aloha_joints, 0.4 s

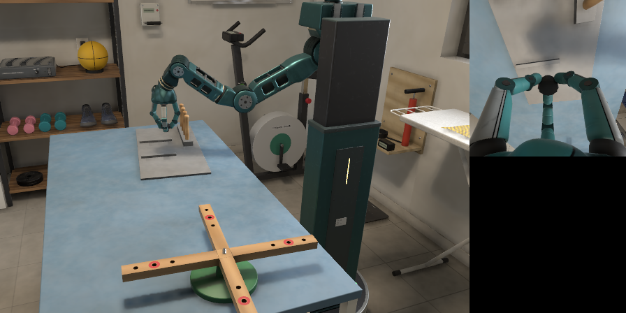R joints -82 54 72 -23 -93 -151, 199 575 132, 0 0 -100, -71 -71 0, 28, tips 0 -21 152, 19 11 152, -21 12 152. Torso joints 632. Base. Camera -1323 877 673, 86 -33 -40, -35 -94 2
[-1.439, 0.946, 1.264, -0.401, -1.616, -2.631, 0.19, 0.000, -0.021, 0.152, 0.019, 0.011, 0.152, -0.021, 0.012, 0.152, 0.632, 0.000, 0.000, 0.000]

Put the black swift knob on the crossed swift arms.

[-1.444, 0.945, 1.269, -0.407, -1.621, -2.629, 0.09, 0.000, -0.008, 0.146, 0.002, 0.001, 0.144, -0.004, 0.002, 0.144, 0.632, -0.016, 0.000, 0.000]
